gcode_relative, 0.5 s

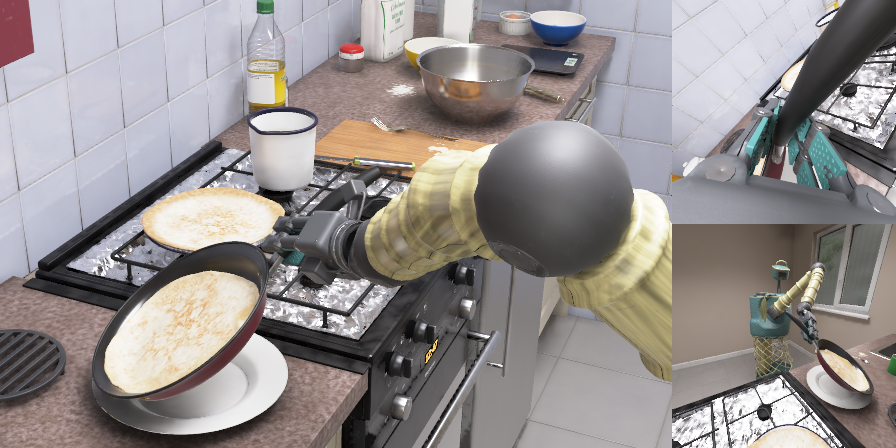R 448 -885 214, 24 -90 -35, -71 9 -70, 22. Camera 869 371 904, -32 -83 -45, -93 36 1

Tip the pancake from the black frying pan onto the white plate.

G91 G1 X4.8 Y0.9 Z7.1 A0.3 B2.2 C0.0 S0.0
